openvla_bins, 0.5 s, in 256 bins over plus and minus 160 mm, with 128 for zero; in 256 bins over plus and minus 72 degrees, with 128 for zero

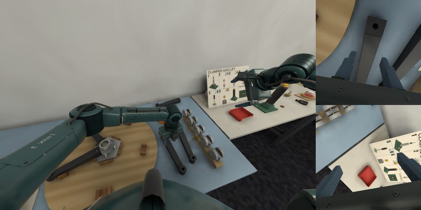R 366 -55 489, -2 20 98, -3 -98 20, 110. L 63 196 571, 0 77 64, 92 -26 31, 48. Base. Camera 580, 0 -77 -64

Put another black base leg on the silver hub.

128 128 128 128 128 128 255 128 135 134 128 128 128 112 128 128 128
